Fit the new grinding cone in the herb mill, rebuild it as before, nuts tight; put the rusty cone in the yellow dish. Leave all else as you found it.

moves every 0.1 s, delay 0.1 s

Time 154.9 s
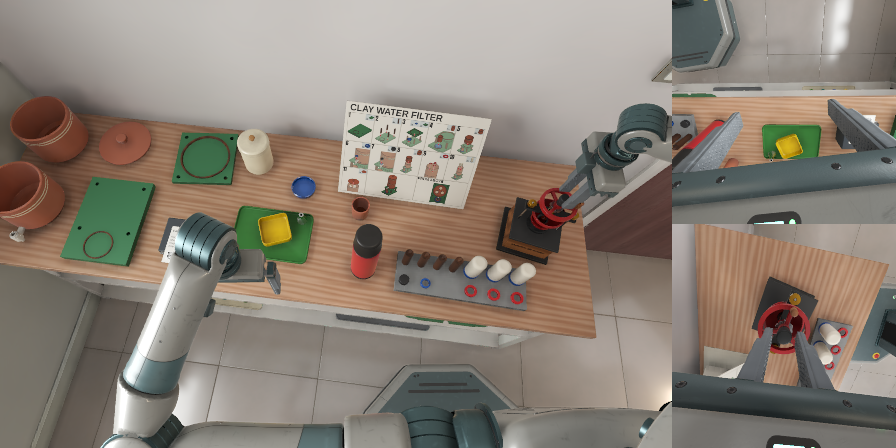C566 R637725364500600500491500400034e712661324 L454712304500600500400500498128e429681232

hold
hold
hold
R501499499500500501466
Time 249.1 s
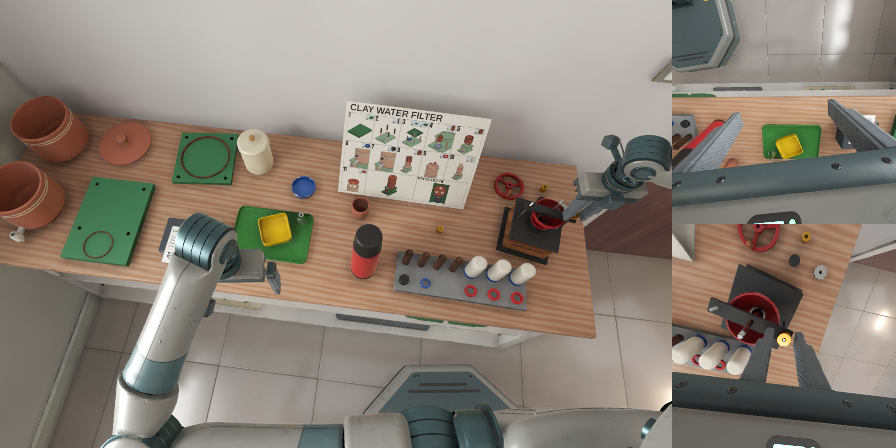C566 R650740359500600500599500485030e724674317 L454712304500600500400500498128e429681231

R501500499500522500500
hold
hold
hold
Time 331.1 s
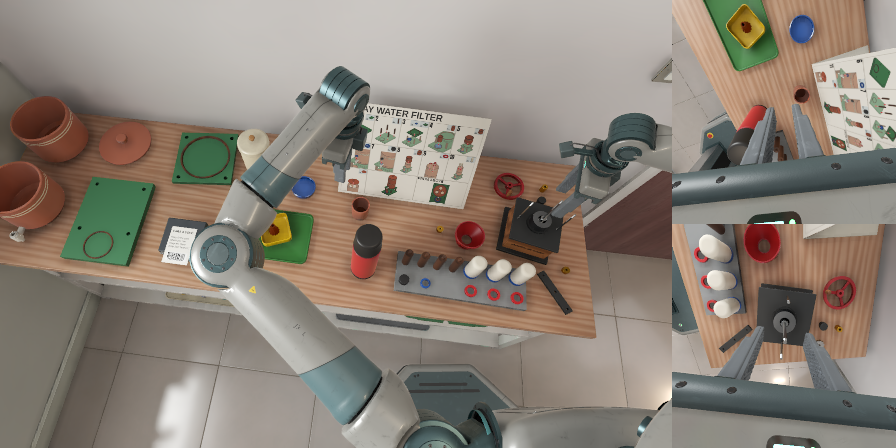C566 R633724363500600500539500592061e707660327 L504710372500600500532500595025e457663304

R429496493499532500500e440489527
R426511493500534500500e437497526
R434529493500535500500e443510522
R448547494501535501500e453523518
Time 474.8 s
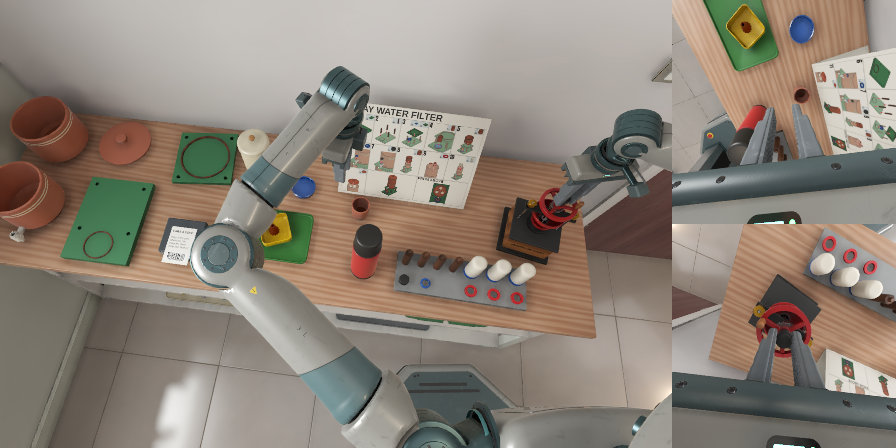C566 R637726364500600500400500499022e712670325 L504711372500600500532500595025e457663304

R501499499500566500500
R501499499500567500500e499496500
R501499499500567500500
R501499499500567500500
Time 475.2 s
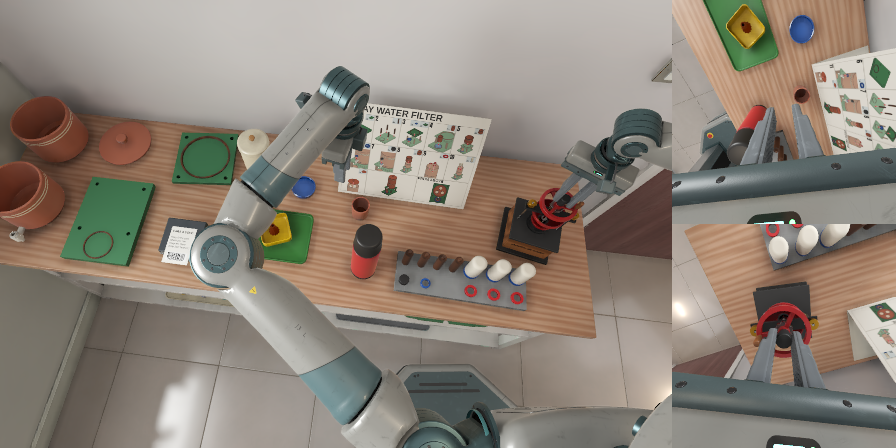C566 R637726364500600500423500564022e712668325 L504711372500600500532500595025e457663304

R501499499500567500500e499495500
R501499499500567500500
R501499499500568500500
R501499498500568499500e499494500
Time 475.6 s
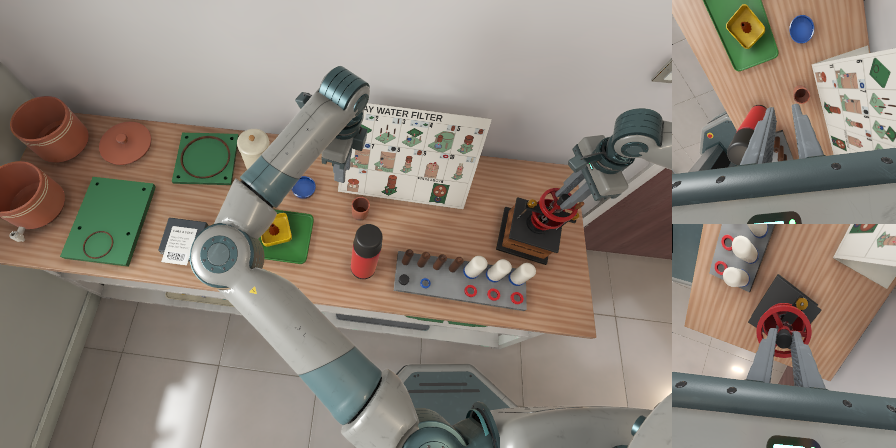C566 R637726364500600500506500600022e713666324 L504710372500600500532500595025e457663304

R501499498500567499500
R501499498500567499500
R501499498500567500500
R501499498500567500500e498494500
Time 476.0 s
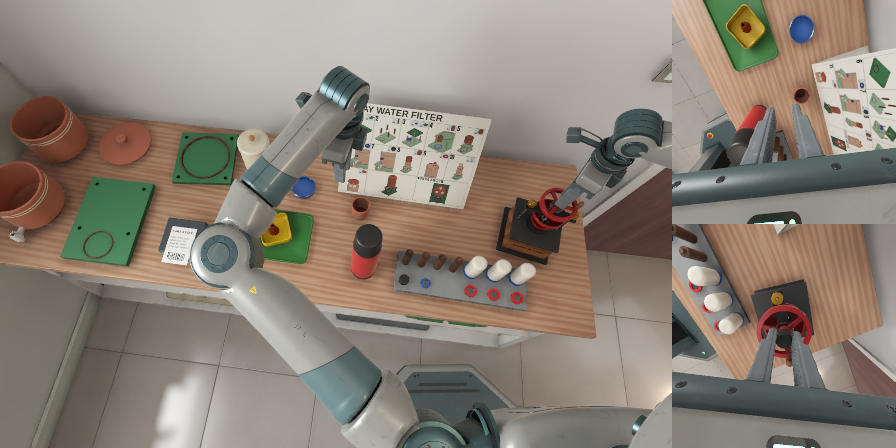C566 R637726364500600500578500562022e713664324 L504711372500600500532500595025e457663304

R501499498500567500500
R501499498500568499500
R501499498500568500500e496492501
R501499498500567500500
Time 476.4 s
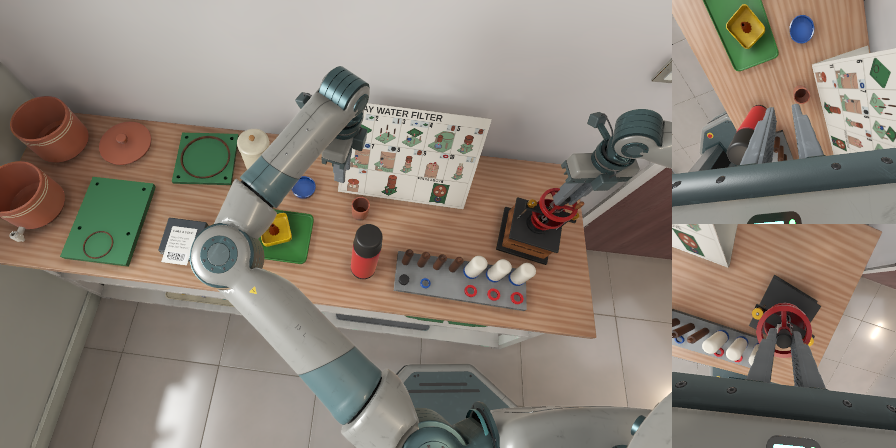C566 R637726364500600500599500483022e713662324 L504711372500600500532500595025e457663304

R501499498500567500500
R500499498499567500500
R500499498499567500500e498493500
R500499498500567500500
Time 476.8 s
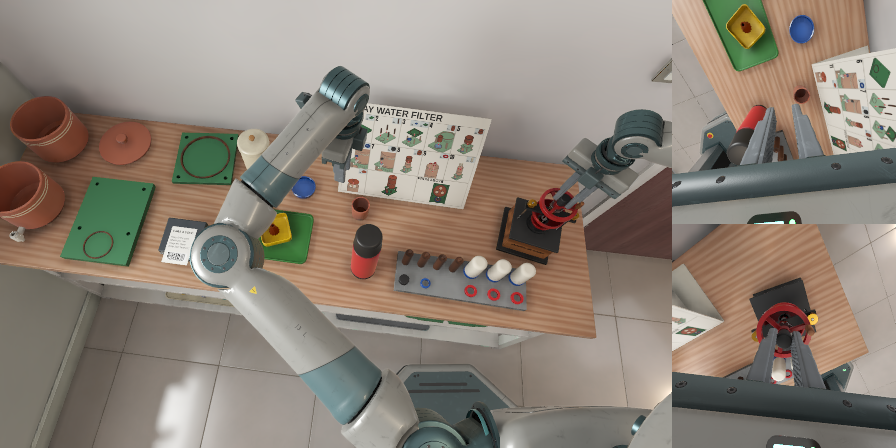C566 R637727364500600500563500422022e713660323 L504711372500600500532500595025e457663304

R500499498500564500500
R500499498500545500500
hold
hold
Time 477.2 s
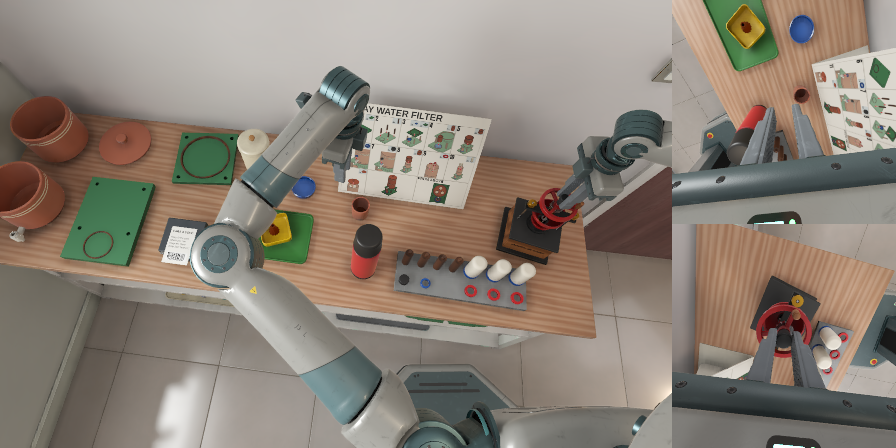C566 R637727364500600500489500401022e712657323 L504711372500600500532500595025e457663304

hold
hold
R500499498499500500512
hold
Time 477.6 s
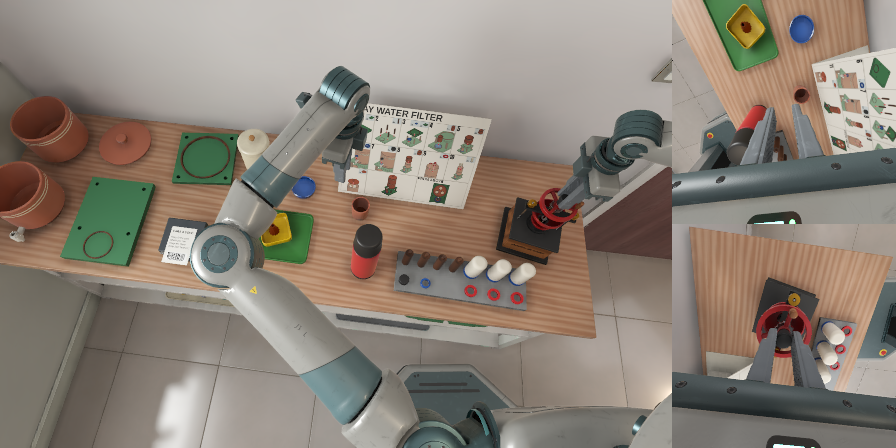C566 R637727364500600500486500401027e712657323 L504711372500600500532500595025e457663304

hold
hold
R501500500500488500500
R501500500500466500500e500504501
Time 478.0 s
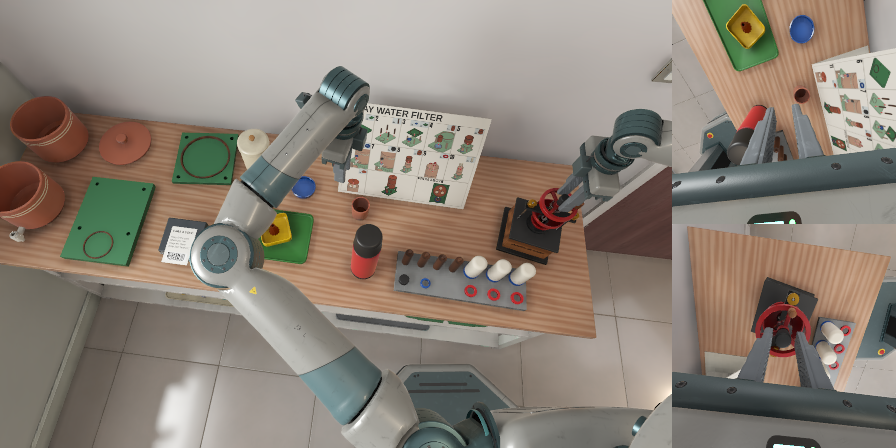C566 R637727363500600500490500401034e712658323 L504710372500600500532500595025e457663304

R501499499500448500500
R501499499500439500500
R500499499500436500500e499506502
R501499499500435500500
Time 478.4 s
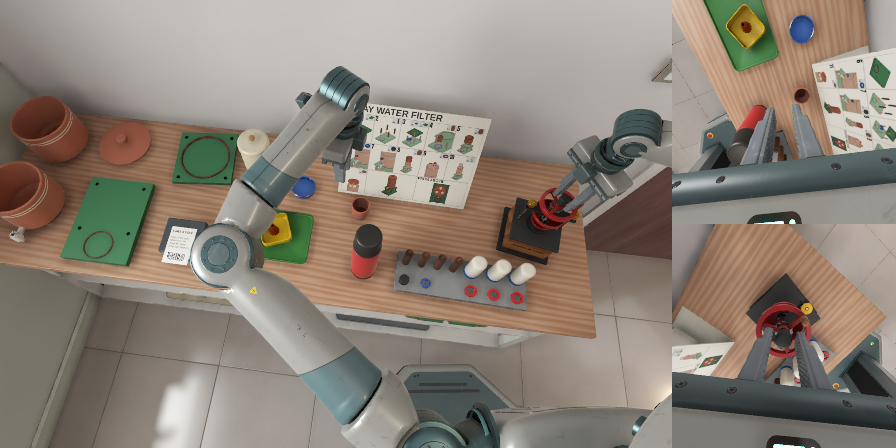C566 R637727364500600500555500417034e712660324 L504711372500600500532500595025e457663304

R500499499500435501500
R500499499500436501500
R501499499500436500500e499507502
R501499499500436500500
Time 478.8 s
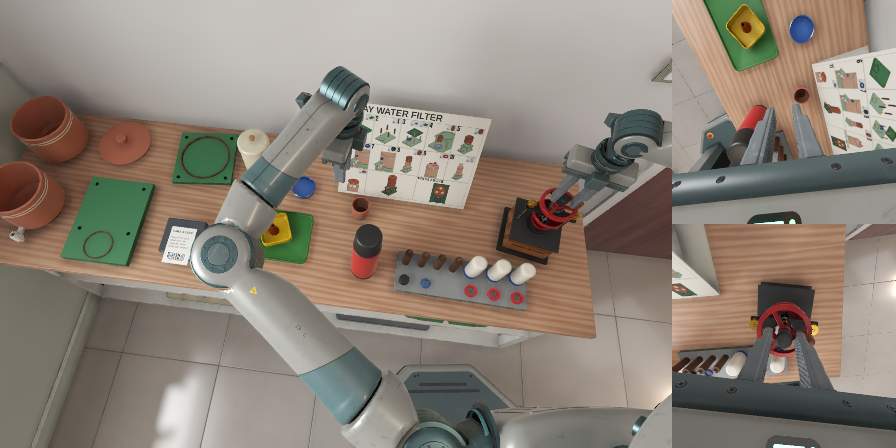C566 R637727364500600500596500472034e713662324 L504711372500600500532500595025e457663304

R500499499500435500500
R500500499500435500500e498505502
R500500499500435500500
R501499499500436500500
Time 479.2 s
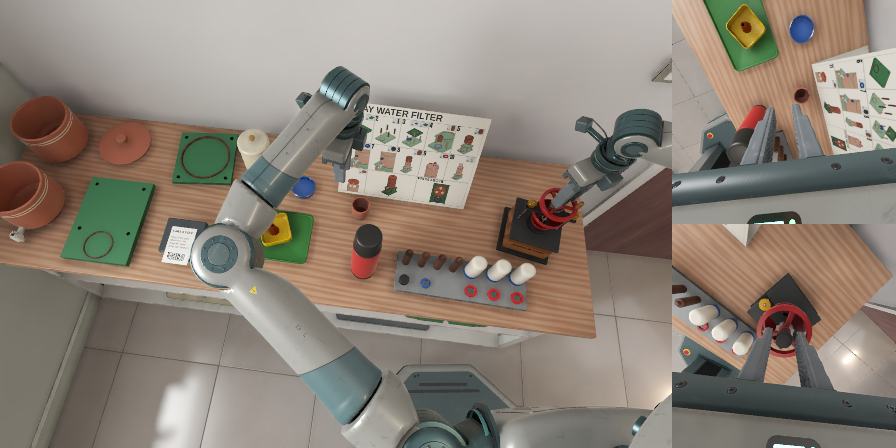C566 R637727364500600500587500550034e713664324 L504711372500600500532500595025e457663304

R500499499500436500500
R501499499500436500500
R500499499501435500500e498505502
R501499499501435500500
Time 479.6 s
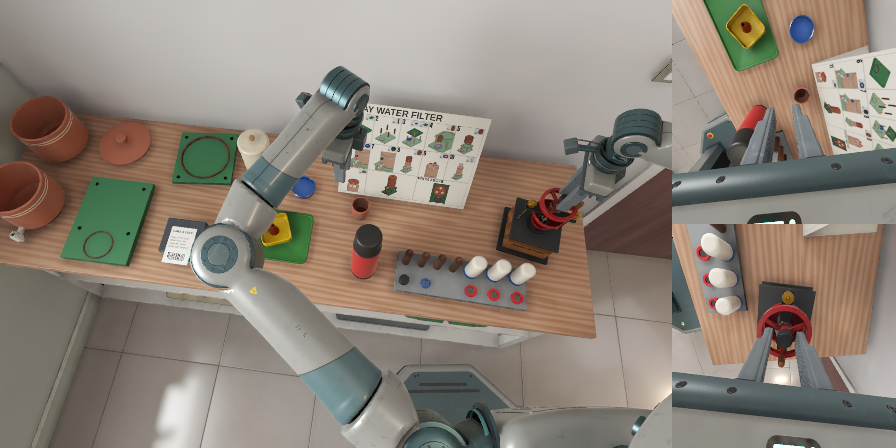C566 R637727364500600500525500597034e712666325 L504711372500600500532500595025e457663304

R501499498500435500500
R501500498500436500500e498506502
R500500499500436500500
R500499499500436500500
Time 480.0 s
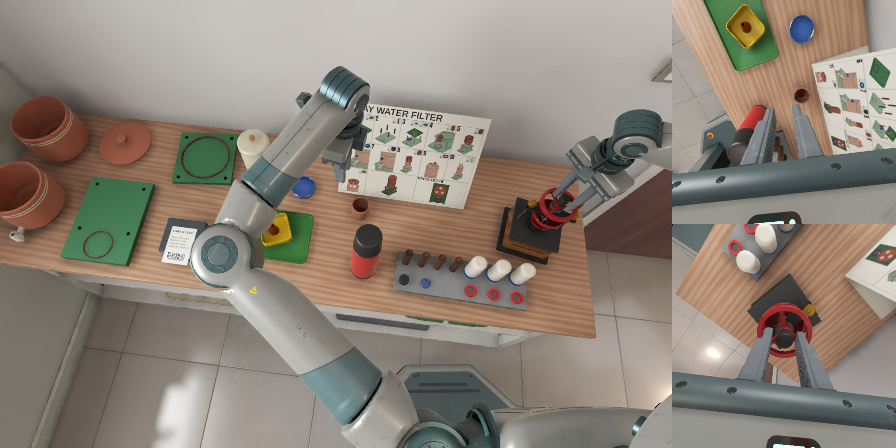C566 R637727363500600500448500585034e712668325 L504710372500600500532500595025e457663304

R500499499500435500500e499503501
R501499499500435500500
R501499499500435500500
R501499499500436500500
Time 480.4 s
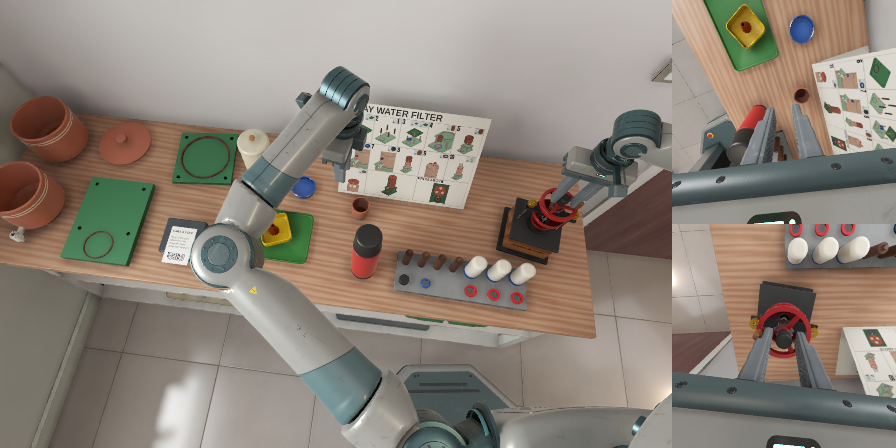C566 R637727363500600500401500511034e712669325 L504711372500600500532500595025e457663304

R501500499500448500500
R500500499500469501500
R500499499
R500499499500497500500
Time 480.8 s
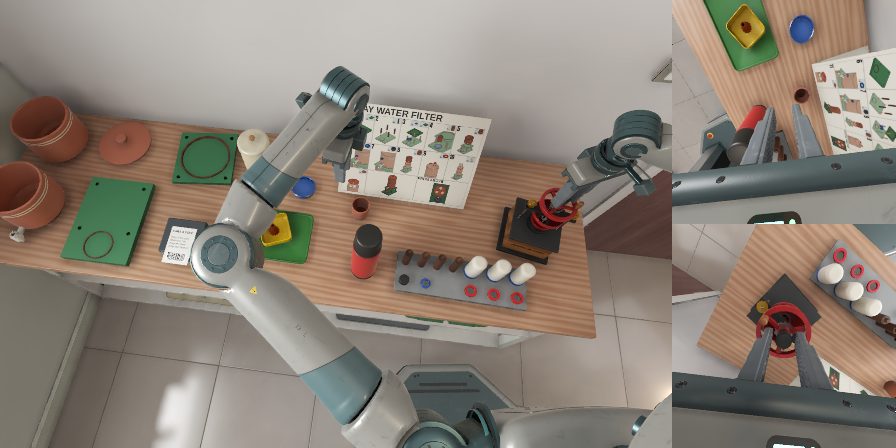C566 R637727364500600500406500465034e712671325 L504711372500600500532500595025e457663304

hold
hold
R501499499500500500485
hold
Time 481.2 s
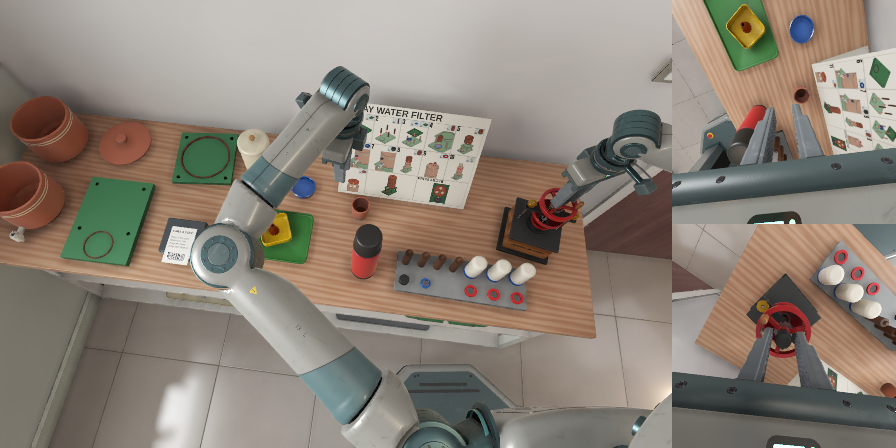C566 R637727364500600500406500465023e712671325 L504711372500600500532500595025e457663304

hold
hold
R500499499500512500496e498497501
R500499499500533500500
R500499499500552500500
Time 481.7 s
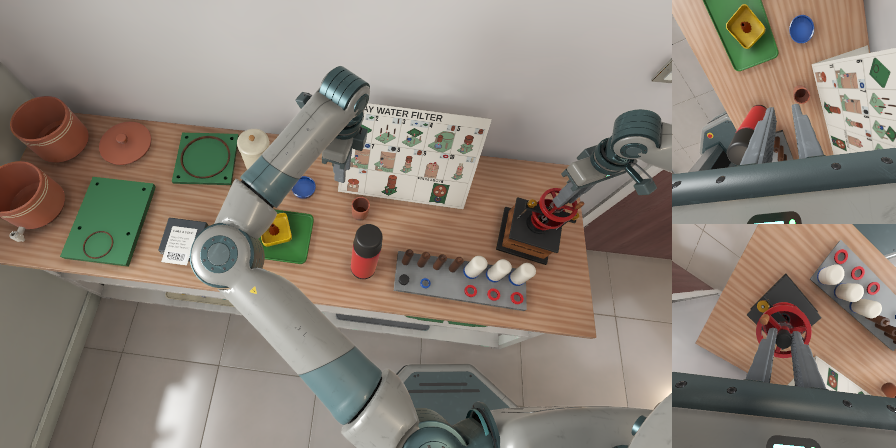C566 R637727364500600500404500472022e712670325 L504710372500600500532500595025e457663304

R500499499500561500500
R501499499500564500500e499494500
R501499499501564500500
R501499499501564500500
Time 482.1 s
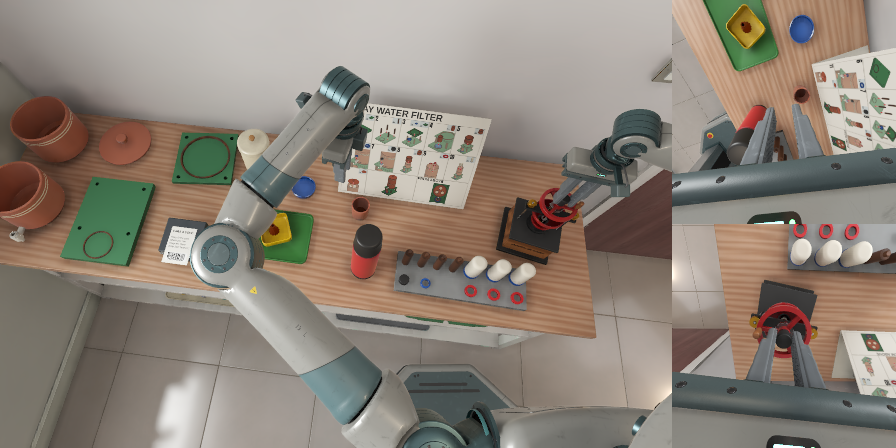C566 R637727364500600500406500535022e712669325 L504711372500600500532500595025e457663304

R501499499500564500500
R501499499500564500500
R501499499500564500500e499495500
R501499499500564500500
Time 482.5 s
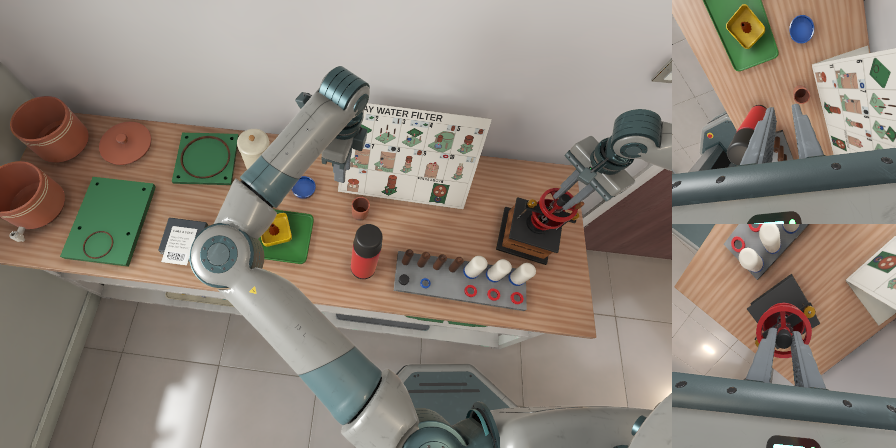C566 R637727364500600500469500595022e712667325 L504711372500600500532500595025e457663304

R501499499500564500500
R501499498500564500500e499495500
R501499498500564500500
R501499498500564500500
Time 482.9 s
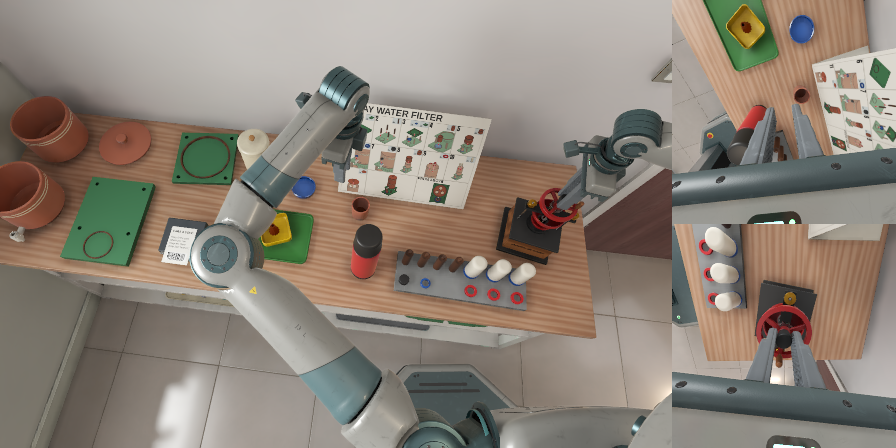C566 R637727364500600500546500589022e713665324 L504711372500600500532500595025e457663304

R501499498500564499500
R501499498500564499500e497494501
R501499498500565500500
R501499498500565500500
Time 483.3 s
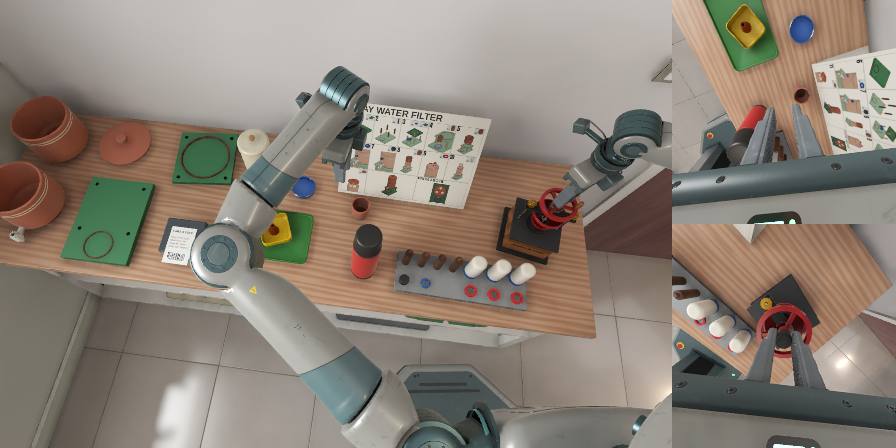C566 R637727364500600500595500530023e713663324 L504711372500600500532500595025e457663304

R500499499500565500500e498494500
R501499500500565500500
R501499500500565500500
R501499500500565500500
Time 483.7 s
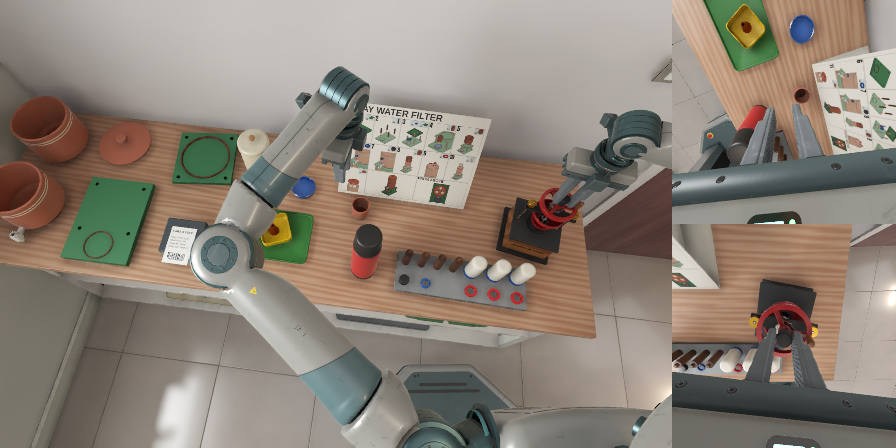C566 R637727363500600500588500453024e712661324 L504711372500600500532500595025e457663304

R501499499500566500500e498493500
R501499499501556500490
R501499499501540500500
R501499499500525500500
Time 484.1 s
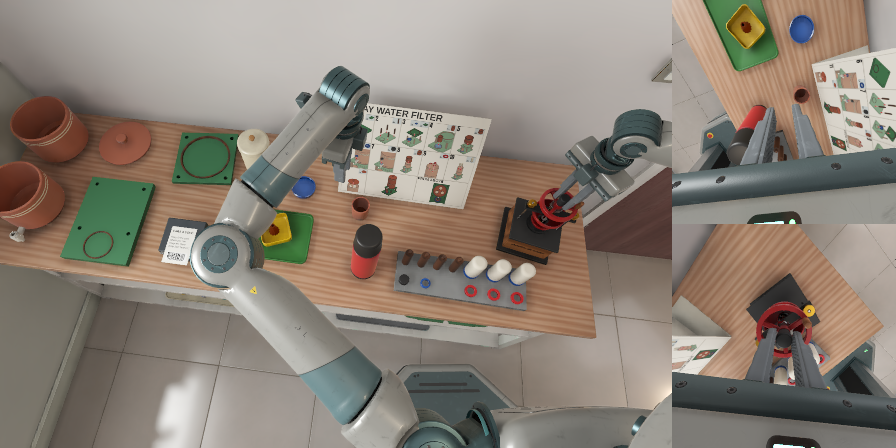C566 R637727364500600500534500406023e712659323 L504710372500600500532500595025e457663304

R501499499500518500500
R501499499500513500500
R501499498500508500500
hold
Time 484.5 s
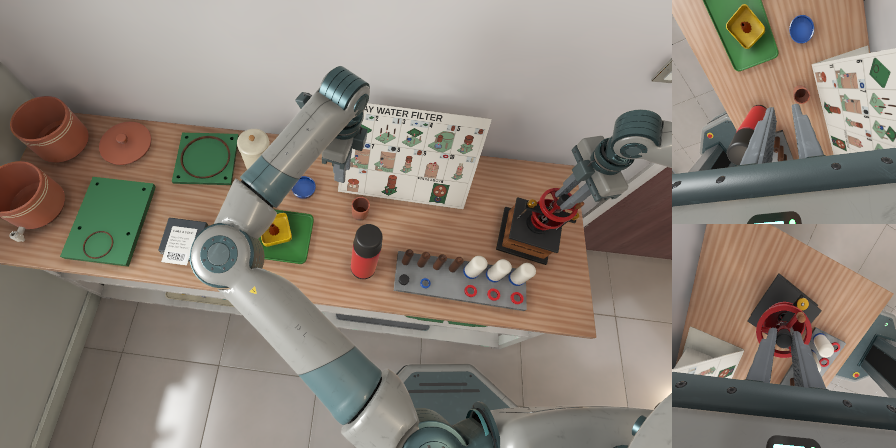C566 R637727364500600500516500401022e712659323 L504711372500600500532500595025e457663304

hold
hold
R501499499500501500511
hold
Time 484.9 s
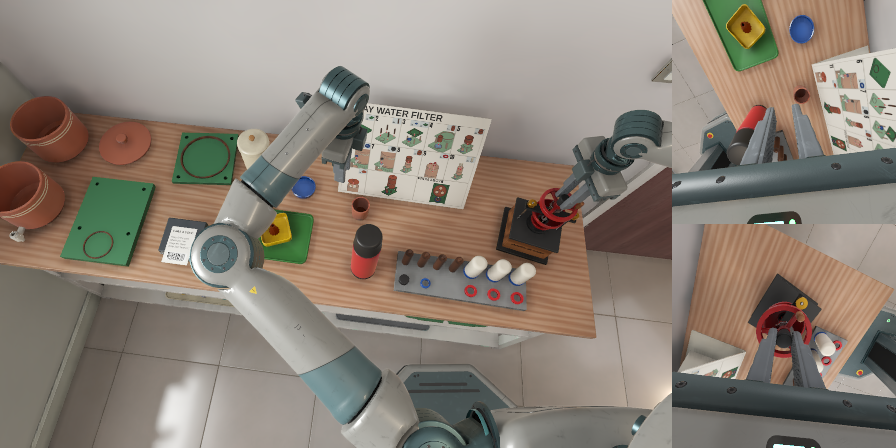C566 R637727364500600500513500401024e713659323 L504711372500600500532500595025e457663304

hold
hold
R500495499
R500488499
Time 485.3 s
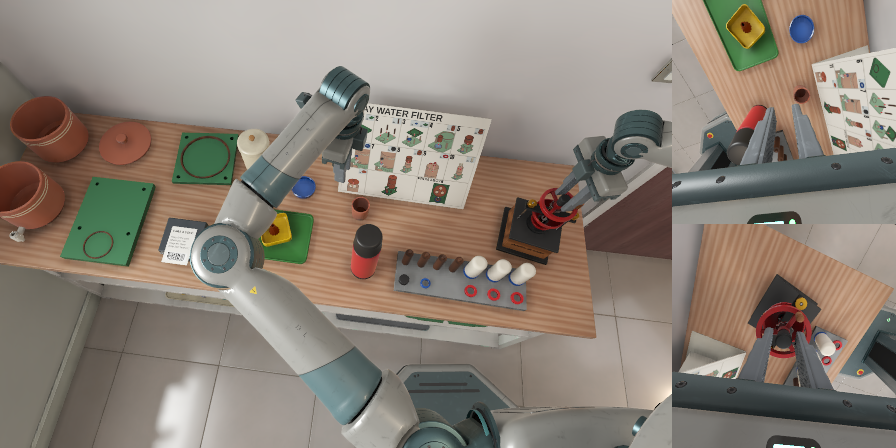C566 R637727364500600500513500401033e713659323 L504710372500600500532500595025e457663304

R500477498
R500466496
R498459488e498477495
R496457474
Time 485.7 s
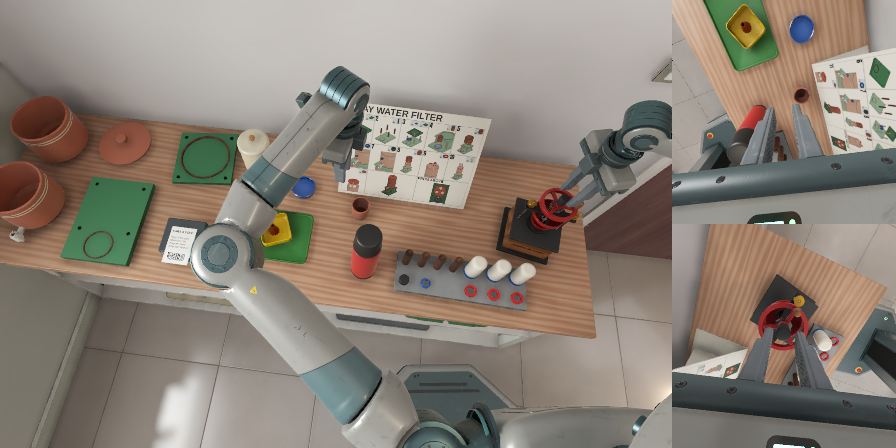C566 R637718363500600500512500401033e712655323 L504711372500600500532500595025e457663304

R495463466
R496474468
R498486478
R499494489
